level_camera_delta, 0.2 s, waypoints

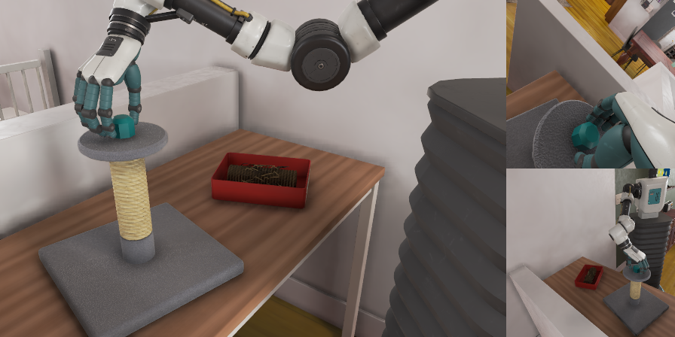R -215 240 657, 0 100 1, -40 1 -92, 47, tips 15 16 124, 21 77 126, 4 78 125, -13 78 121, -28 80 109. Base. Camera 536, 1 44 90, 100 -1 0

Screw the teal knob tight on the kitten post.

R500499499500458499481t500511500i500494500m500488500r500489500l500489500 B500500500
